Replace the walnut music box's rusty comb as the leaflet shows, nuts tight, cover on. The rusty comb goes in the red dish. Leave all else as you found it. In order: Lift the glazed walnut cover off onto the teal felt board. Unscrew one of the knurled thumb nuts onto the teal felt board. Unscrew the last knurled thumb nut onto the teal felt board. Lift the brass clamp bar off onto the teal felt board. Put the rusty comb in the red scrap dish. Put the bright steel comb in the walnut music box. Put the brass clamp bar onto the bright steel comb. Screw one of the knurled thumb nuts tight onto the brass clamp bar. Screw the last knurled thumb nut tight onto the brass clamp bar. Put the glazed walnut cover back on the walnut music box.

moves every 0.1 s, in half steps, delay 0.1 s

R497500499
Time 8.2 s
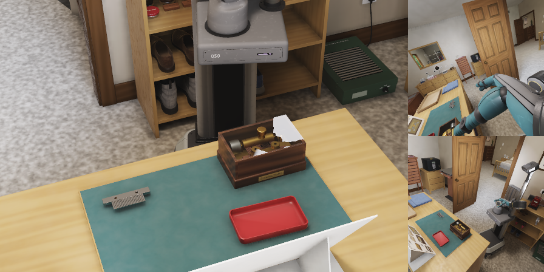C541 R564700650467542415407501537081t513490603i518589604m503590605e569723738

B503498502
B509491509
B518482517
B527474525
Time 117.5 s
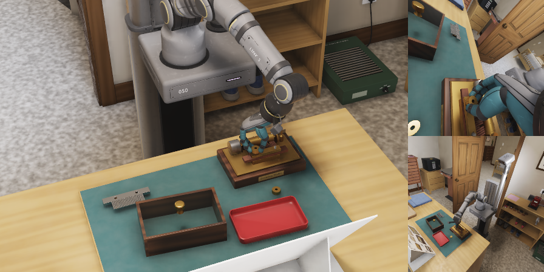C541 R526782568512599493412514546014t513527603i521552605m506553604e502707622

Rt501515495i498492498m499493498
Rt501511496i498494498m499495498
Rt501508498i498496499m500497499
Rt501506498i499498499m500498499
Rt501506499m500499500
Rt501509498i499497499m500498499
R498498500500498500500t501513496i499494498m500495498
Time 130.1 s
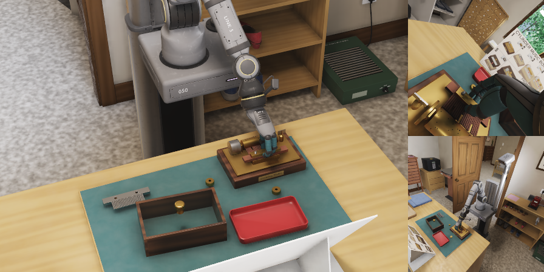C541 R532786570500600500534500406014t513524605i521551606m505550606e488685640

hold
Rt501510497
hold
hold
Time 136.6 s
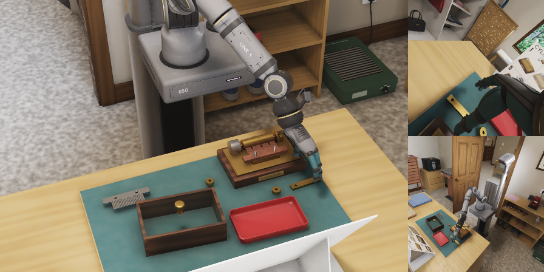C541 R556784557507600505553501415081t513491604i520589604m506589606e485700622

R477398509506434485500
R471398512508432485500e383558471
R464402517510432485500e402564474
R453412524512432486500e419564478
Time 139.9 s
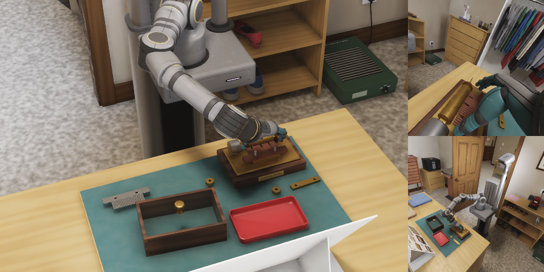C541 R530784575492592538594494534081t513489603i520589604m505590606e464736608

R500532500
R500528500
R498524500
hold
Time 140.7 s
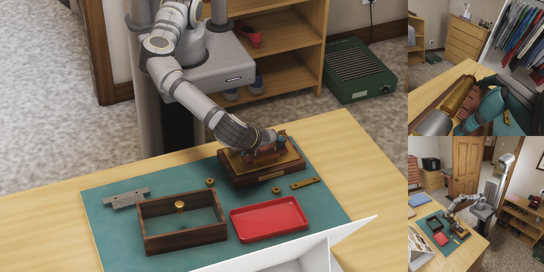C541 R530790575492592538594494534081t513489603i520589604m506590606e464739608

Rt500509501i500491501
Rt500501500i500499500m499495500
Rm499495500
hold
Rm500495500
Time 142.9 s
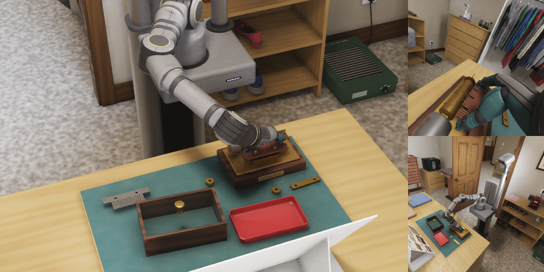C541 R530787575492592538594494534072t514498605i520584605m506579605e464738608

R500468500
hold
hold
hold
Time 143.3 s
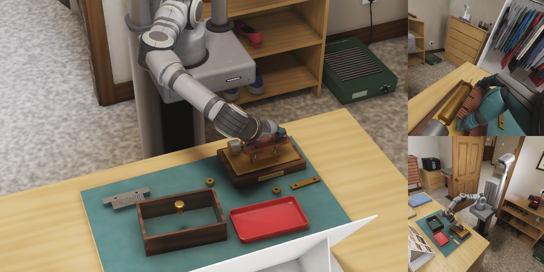C541 R530782575492592538594494534071t513498605i520584605m506579605e464735608

hold
hold
R498480486500510500500
R498466470500520500500
R499460458500538502500
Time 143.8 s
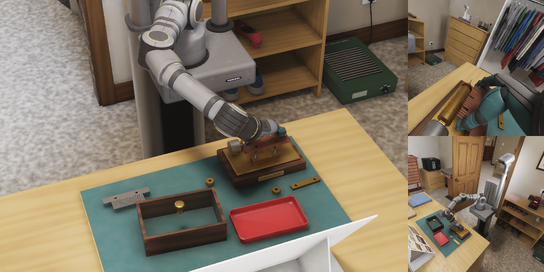C541 R530781574493592539595494532071t513498605i520584605m506579605e464734608

R498468454502550502500e475486509
R498478456502560500500e457492512
R499484458502564500500e450488517
R497488460502566500500
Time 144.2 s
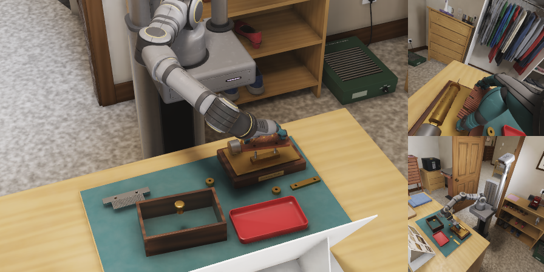C541 R530777568501592540599495510071t513498605i520584605m506579605e461733609

R497488460502566500500t500533498i499479502
R497490460504566498500
R497492462504566498500
R497494462502568498500
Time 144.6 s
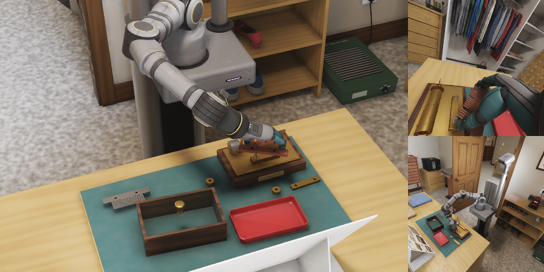C541 R530775562514591539597495475071t512498605i520584605m506579605e453730612

R497494462502568498500
R497496462502566498500
R497496464502566498500
R497496464502566498500
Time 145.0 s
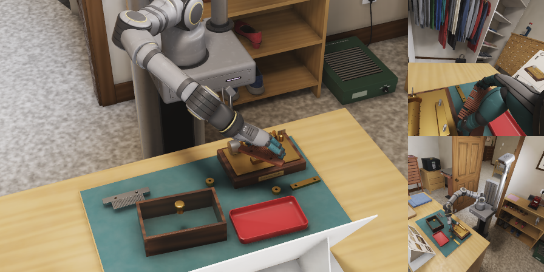C541 R530774556528590532582495442071t512498605i520584605m506580605e448724616

R497498464501566496500t503532499e505440524
R499498464501566496500e521434522
R499500464501566496500e539426521
R499500464500566498500e563416522
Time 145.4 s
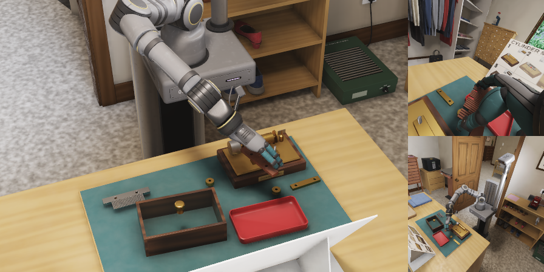C541 R531774549540589520553495415071t513498605i520584605m506579605e450712620

R499502464500566498500
R500502466500566498500
R499502464499566496500
R499500464499568496500
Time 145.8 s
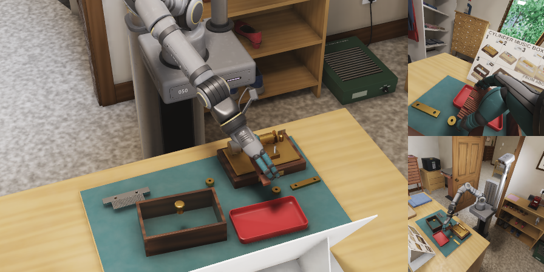C541 R531776544545589508524496403071t513498605i520584605m506579605e460703623

R499498462498568496500
R499496462496568497500
R499494460496568497500
R501494462496568499500
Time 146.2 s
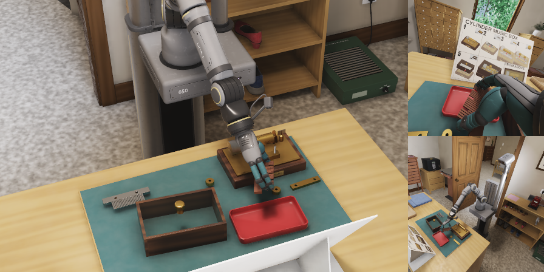C541 R531778538547588492489497401071t513498605i520584605m506579605e483694627

R503496461496568499500
R507498463494568499500
R508502465494566501500
R510506468494566501500
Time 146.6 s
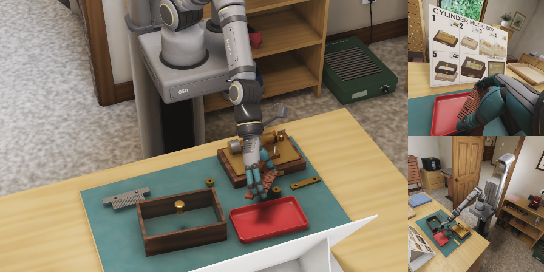C541 R530779532543587475454497411071t513498605i520584605m506579605e507699633

R510512470494566501500
R511518472496566501500
R511524474496566501500
R511534474496566499500
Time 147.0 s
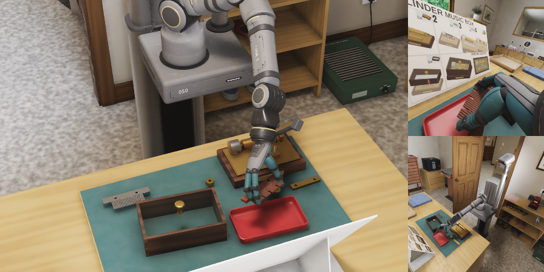C541 R531780526532586460426496433071t513498605i520584605m506579605e523713636

R509544477496564499500
R506556483496552501500
R503560490498536500500
R499548496498520500500
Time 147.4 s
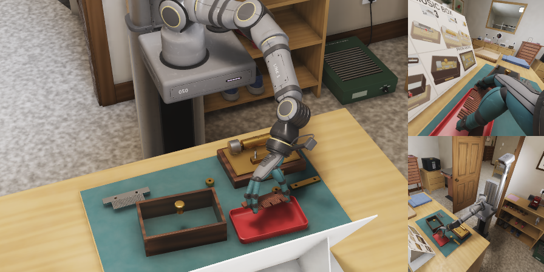C541 R532786522516585450408496462071t513498605i520584605m506579605e526730630

R498528498500510500500
hold
R498502500
hold
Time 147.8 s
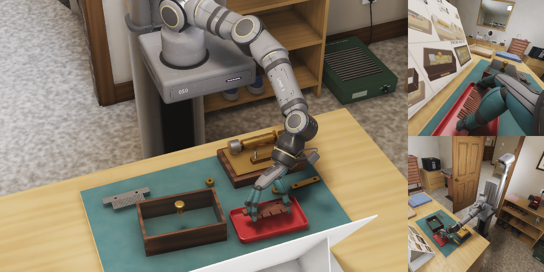C541 R532792521512585448405495471071t513498605i520584605m506579605e524737627

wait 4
Rt503532499i498479502
R498496502
hold
hold
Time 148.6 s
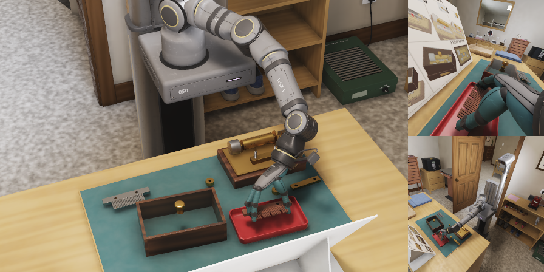C541 R532792521512585448405495471071t514498605i520584605m506579605e524738627

R498498500
Rt500532499
hold
R498504500
R496516501
R494528501
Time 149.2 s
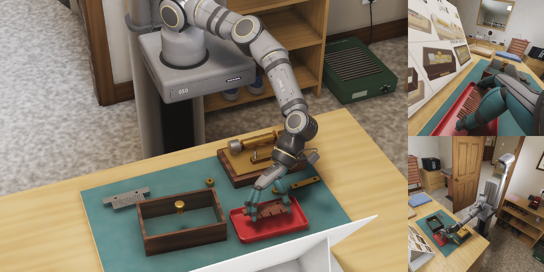C541 R532793521512585448405495471071t514498605i519584605m506579605e524738627

R496534501500498500500
R498534500
R498530500
R498522500t500516501i499490502m500493500
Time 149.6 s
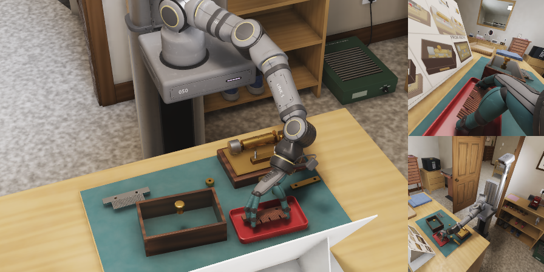C541 R532799521512585448405495470071t514498605i519584605m506579605e524741627

Rt501500500i500500501m500499500
Rt500499500i500501500m500501500
Rt500499500i500501500m500501500
Rt500500501i500501500m500502501
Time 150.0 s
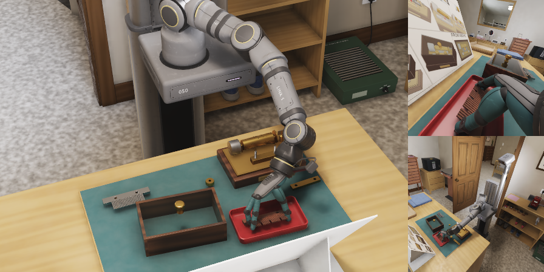C541 R532800521512585448405495470077t514494604i519586605m506580605e524742626

Rt500500501i500503499m499503500
Rt500497499i500505498m499511500
Rt500497499m499512499
Rt499497499i501501500m499511499
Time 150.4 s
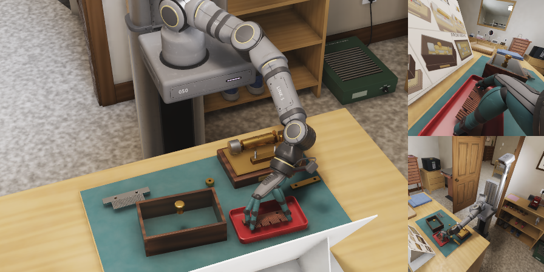C541 R532800521512585448405495470081t514491603i519589604m506589605e524742626

Rm499506499
Rt499500500
Rm499501500
Rm499499500
Rm500497501
Rm500496501
Rm500496501
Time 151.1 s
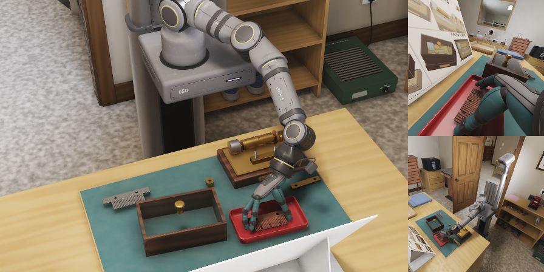C541 R532800521512585448405495470081t513489603i520589604m505593605e524742626

Rm500496501
Rm500496500
Rm500496500
hold
hold
Rm499498501
hold
hold
hold
hold
Rm499499500
hold
hold
hold
hold
hold
hold
hold
Rm499499501
hold
Rm499500501
hold
Rm499500500
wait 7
Rm499500499
hold
hold
hold
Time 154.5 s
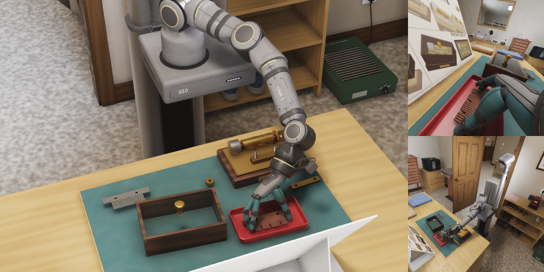C541 R532800521512585448405495470081t513490603i520589604m505590605e524742626

hold
hold
Rm499500501
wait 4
R498476500
R494448501
R476416503
R453396510m501500500
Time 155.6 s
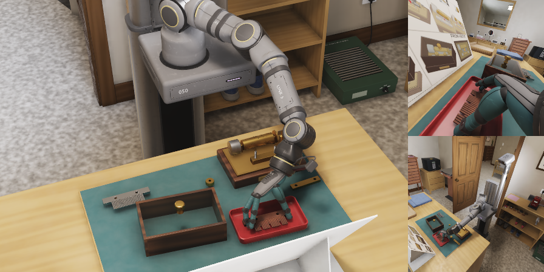C541 R531797521512585448405495470081t513490603i520589604m505590605e524740627

R419392516502500502500
R394398524506500501500
R375410528508500503500
R363420532508500503500
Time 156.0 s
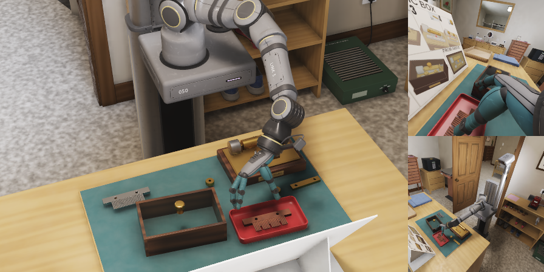C541 R522781523512585449405495469081t513490603i520589604m505590605e526725632

R355432535508500503500
R351440535508500503500
R345452536508500503500
R343464536508498503500
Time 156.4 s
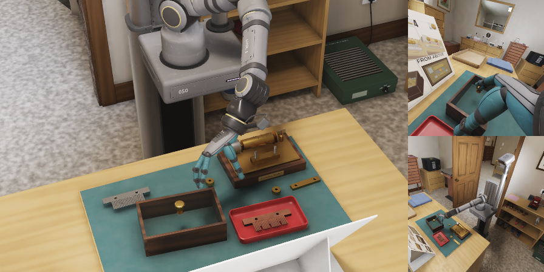C541 R500770528511587452405495469081t513490603i520589604m506590605e521710636

R341478536508498503500
R341492536508498503500
R345514536508500503500
R349536535508500503500
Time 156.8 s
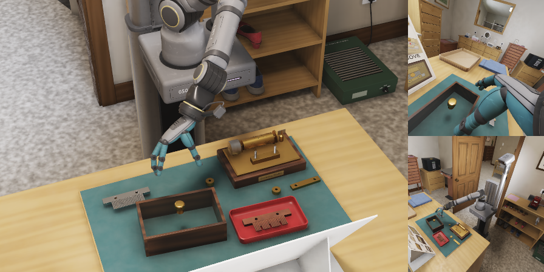C541 R473766535510590457406495467081t513490603i520589604m506590605e509698636

R365568531506500503500
R382592525506498503500
R412612519506498503500
R439618514
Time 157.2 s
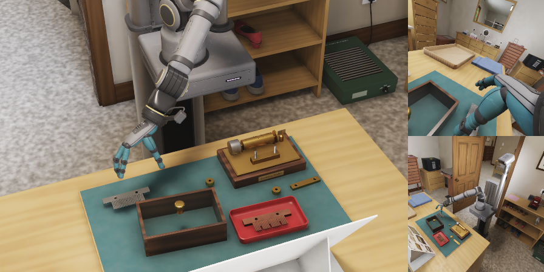C541 R454774539509591460406495467081t513490603i520589604m506590605e503697632

R465606509
R481588507
R490556503
R496530502
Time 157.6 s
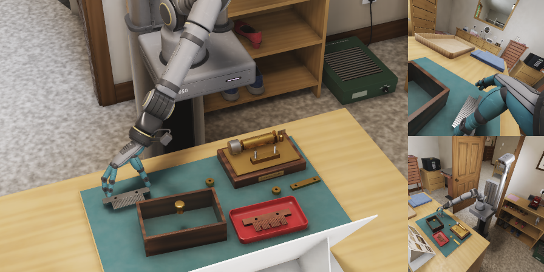C541 R446792541508592462406495466081t513490603i520589604m506590605e500706623

hold
hold
hold
hold
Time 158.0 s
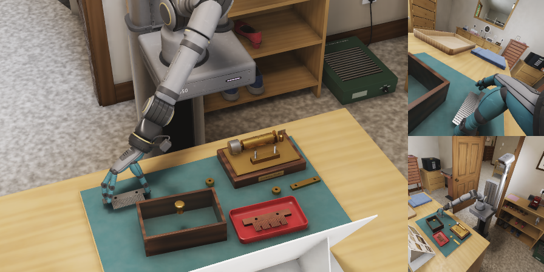C541 R446795541508592462406495466081t513490603i520589604m506590605e500707622

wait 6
R499516496502500500500
R499530496
R499536496
R500534498
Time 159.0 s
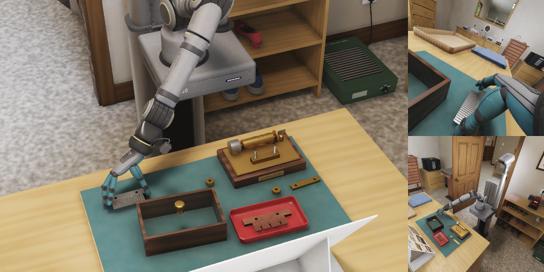C541 R446797541508592463406495466081t513490603i520589604m506590605e500708621

R500522498
hold
hold
hold
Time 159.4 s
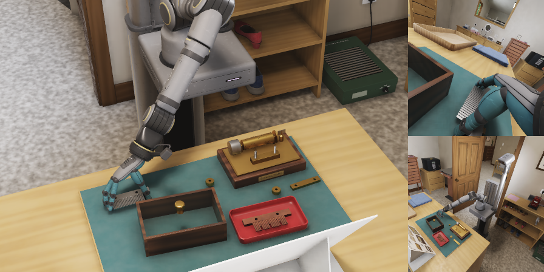C541 R446801540508592463406495466081t513490603i520589604m506590605e501711619

hold
Rt500509501i500493501m500495500
hold
Rt500508501i500494501
Rt500501500i499500500m499495500
Rm499495500
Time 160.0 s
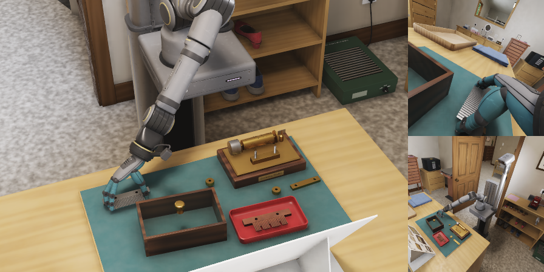C541 R446801540508592463406495466077t513495604i520586605m506584605e501711619

hold
Rt500504501i500497501m499500500
Rt500517502i500492502m500495500
Rt501529500i500486502m500489500
Rt501537498i499481502m500483499
R498500500
Ri499480502
